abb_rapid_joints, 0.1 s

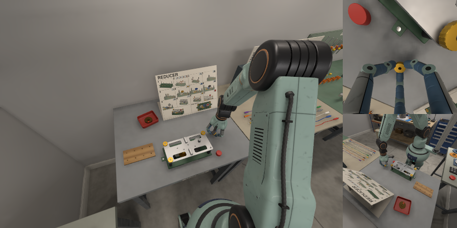R joints 17 37 112 2 28 -36, 436 -137 31, -1 0 -100, 95 30 -1, 19, tips 0 -18 146, 16 9 146, -14 8 146. Torso joints 315. Base. Camera 46 197 715, 65 -11 -76, -17 -99 0
MoveAbsJ [16.9,36.6,111.6,2.4,27.7,-36.5], vmax, fine, tool0;
g_MoveTo 19.2;
Set_thumb [0.0,-18.0,145.8];
Set_index [15.7,9.0,146.0];
Set_middle [-14.4,8.3,146.0];
Set_torso [315.5];
Set_base [0.0,0.0,0.0];

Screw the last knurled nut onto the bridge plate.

MoveAbsJ [16.8,33.4,112.8,2.1,29.5,-59.5], vmax, fine, tool0;
g_MoveTo 4.6;
Set_thumb [0.0,-6.1,140.6];
Set_index [0.8,0.7,138.0];
Set_middle [1.0,-0.7,137.0];
Set_base [-0.2,0.0,0.0];
